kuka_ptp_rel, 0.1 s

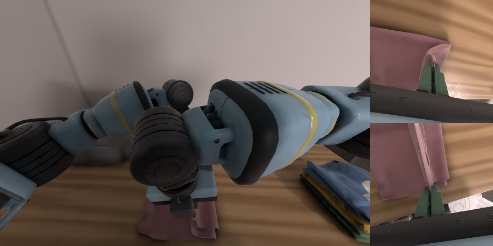R joints 145 10 -90 113 101 -99 103, 401 -15 884, 18 -20 -96, -2 -98 19, 3. L joints 129 10 -78 76 97 -94 67, 557 -19 882, -6 -19 -98, 1 -98 19, 3. Torso joints 255. Base. Head 0 30. Camera 250 0 1180, 87 0 -50, 0 -100 0

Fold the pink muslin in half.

R: PTP_REL {A1 -0.65, A2 -2.13, A3 -1.00, A4 -1.52, A5 -0.89, A6 0.09, A7 0.51}
R: GRIP(0.0)
L: PTP_REL {A1 -1.15, A2 1.95, A3 -0.08, A4 2.01, A5 -0.69, A6 0.94, A7 -0.24}
L: GRIP(0.0)
